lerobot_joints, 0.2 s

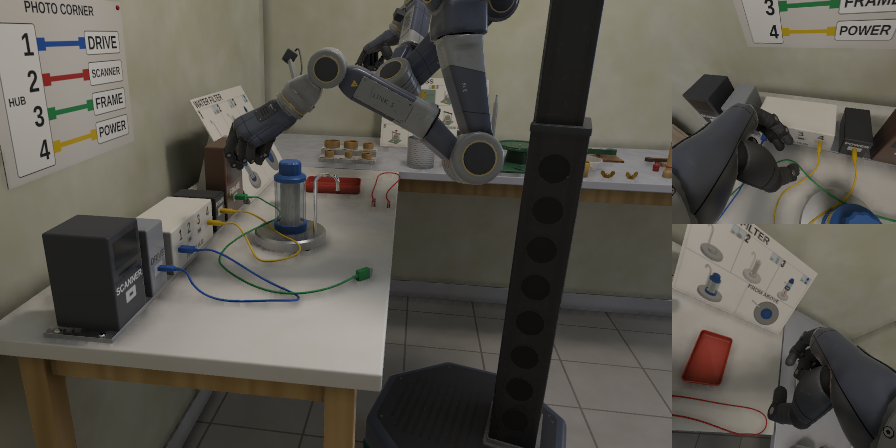R joints -34 51 68 130 -27 -115 -58, 393 -280 309, 0 0 -100, 100 0 0, 17, tips 17 24 106, 17 70 107, 6 44 74, -10 40 66, -21 39 60. L joints -51 -14 78 120 16 -71 40, 423 354 200, 36 -31 -88, -65 -76 1, 24, tips 15 -27 125, 24 -66 125, 6 -66 125, -10 -41 66, -22 -39 60. Torso joints 666. Base. Camera -127 1226 433, 36 -87 -33, -92 -39 2
{"right_j1.pos": -33.6, "right_j2.pos": 51.0, "right_j3.pos": 67.8, "right_j4.pos": 130.3, "right_j5.pos": -26.8, "right_j6.pos": -115.5, "right_j7.pos": -57.9, "right_grip.pos": 18, "right_thumb_x.pos": 16.8, "right_thumb_y.pos": 24.2, "right_thumb_z.pos": 106.4, "right_index_x.pos": 17.1, "right_index_y.pos": 69.8, "right_index_z.pos": 107.3, "right_middle_x.pos": 6.0, "right_middle_y.pos": 43.6, "right_middle_z.pos": 74.5, "right_ring_x.pos": -9.9, "right_ring_y.pos": 40.3, "right_ring_z.pos": 66.4, "right_little_x.pos": -21.0, "right_little_y.pos": 39.4, "right_little_z.pos": 59.9, "left_j1.pos": -51.1, "left_j2.pos": -13.7, "left_j3.pos": 77.8, "left_j4.pos": 120.1, "left_j5.pos": 16.4, "left_j6.pos": -71.4, "left_j7.pos": 40.0, "left_grip.pos": 25, "left_thumb_x.pos": 15.2, "left_thumb_y.pos": -26.6, "left_thumb_z.pos": 124.7, "left_index_x.pos": 23.7, "left_index_y.pos": -65.9, "left_index_z.pos": 124.9, "left_middle_x.pos": 6.4, "left_middle_y.pos": -66.2, "left_middle_z.pos": 125.4, "left_ring_x.pos": -9.7, "left_ring_y.pos": -40.5, "left_ring_z.pos": 65.5, "left_little_x.pos": -21.6, "left_little_y.pos": -39.0, "left_little_z.pos": 59.6, "t1.pos": 666.0, "forward.pos": 0.0, "left.pos": 0.0, "turn_left.pos": 0.0}

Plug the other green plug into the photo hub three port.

{"right_j1.pos": -33.7, "right_j2.pos": 50.9, "right_j3.pos": 67.9, "right_j4.pos": 130.3, "right_j5.pos": -26.8, "right_j6.pos": -115.4, "right_j7.pos": -57.8, "right_grip.pos": 18, "right_thumb_x.pos": 16.6, "right_thumb_y.pos": 24.4, "right_thumb_z.pos": 106.6, "right_index_x.pos": 16.9, "right_index_y.pos": 69.0, "right_index_z.pos": 107.3, "right_middle_x.pos": 6.0, "right_middle_y.pos": 43.7, "right_middle_z.pos": 73.8, "right_ring_x.pos": -9.3, "right_ring_y.pos": 40.3, "right_ring_z.pos": 66.0, "right_little_x.pos": -21.5, "right_little_y.pos": 39.5, "right_little_z.pos": 60.1, "left_j1.pos": -43.2, "left_j2.pos": -24.7, "left_j3.pos": 79.9, "left_j4.pos": 118.6, "left_j5.pos": 37.4, "left_j6.pos": -67.7, "left_j7.pos": 28.5, "left_grip.pos": 26, "left_thumb_x.pos": 15.1, "left_thumb_y.pos": -26.9, "left_thumb_z.pos": 124.6, "left_index_x.pos": 23.6, "left_index_y.pos": -66.7, "left_index_z.pos": 125.0, "left_middle_x.pos": 6.4, "left_middle_y.pos": -66.1, "left_middle_z.pos": 125.5, "left_ring_x.pos": -9.7, "left_ring_y.pos": -40.5, "left_ring_z.pos": 65.7, "left_little_x.pos": -20.6, "left_little_y.pos": -39.5, "left_little_z.pos": 59.7, "t1.pos": 666.1, "forward.pos": 0.2, "left.pos": 0.0, "turn_left.pos": 0.0}
